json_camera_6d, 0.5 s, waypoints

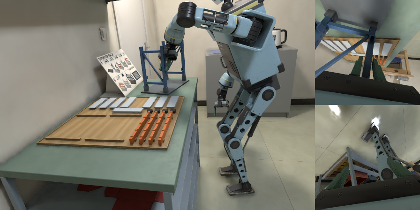R 572 89 1890, -8 98 -19, 73 -7 -68, 110. L 38 -221 1290, -28 91 -29, 86 10 -51, 28. Base. Camera 1271, -10 -93 -36
{"right": {"position": [0.572, 0.089, 1.890], "rotation": [0.675, 0.197, 0.711, 0.733, -0.073, -0.676], "gripper": 0.110}, "left": {"position": [0.038, -0.221, 1.290], "rotation": [0.434, 0.392, 0.811, 0.857, 0.098, -0.506], "gripper": 0.028}, "base": [0.000, 0.000, 0.000]}

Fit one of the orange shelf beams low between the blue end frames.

{"right": {"position": [0.572, 0.089, 1.891], "rotation": [0.674, 0.198, 0.712, 0.734, -0.072, -0.675], "gripper": 0.110}, "left": {"position": [0.038, -0.221, 1.289], "rotation": [0.433, 0.387, 0.814, 0.858, 0.101, -0.504], "gripper": 0.034}, "base": [0.000, 0.000, 0.000]}
